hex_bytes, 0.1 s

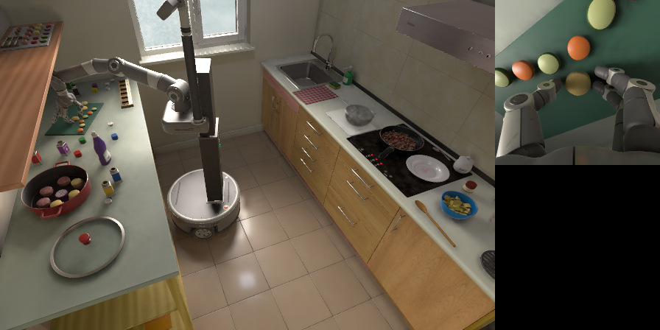R -1165 1090 1630, 0 100 0, -52 0 -86, 56, tips 0 -41 176, 30 39 178, 0 38 178, -30 124 157. Base. Camera 1122, 0 68 73, 100 0 0

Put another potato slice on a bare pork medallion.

800800800800800800A6680083C8008007CB7FF8007D6801800800800800800800
